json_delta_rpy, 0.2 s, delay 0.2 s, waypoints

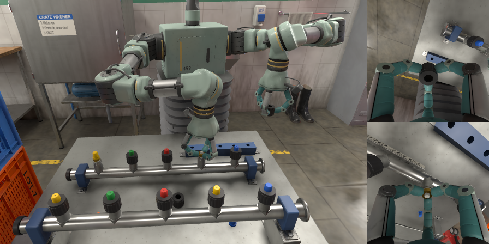R 514 -85 93, 0 0 -100, 16 99 0, 16, tips 0 -18 131, 13 7 131, -12 7 131. L 461 158 194, 0 0 -100, 67 -74 0, 29, tips 0 23 131, 19 -10 131, -20 -10 131. Base. Camera 1083 -261 549, -86 17 -49, 21 98 -1

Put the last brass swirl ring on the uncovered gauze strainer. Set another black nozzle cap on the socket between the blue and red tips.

{"right": {"position": {"x": -0.1, "y": -0.1, "z": 6.0}, "rotation": {"roll": -0.2, "pitch": 0.3, "yaw": 0.7}, "grip": 0.19, "thumb": {"thumb_x": 0.0, "thumb_y": -7.2, "thumb_z": 0.7}, "index": {"index_x": 6.7, "index_y": 3.7, "index_z": 0.5}, "middle": {"middle_x": -7.3, "middle_y": 4.1, "middle_z": 0.6}}, "left": {"position": {"x": 0.0, "y": -0.1, "z": 0.0}, "rotation": {"roll": 0.0, "pitch": 0.1, "yaw": -0.4}, "grip": 0.10, "thumb": {"thumb_x": 0.0, "thumb_y": -6.0, "thumb_z": -3.1}, "index": {"index_x": -8.4, "index_y": 5.4, "index_z": -5.0}, "middle": {"middle_x": 8.2, "middle_y": 5.3, "middle_z": -4.9}}, "base": {"forward": -0.5, "left": -0.2, "turn_left": 0.0}}
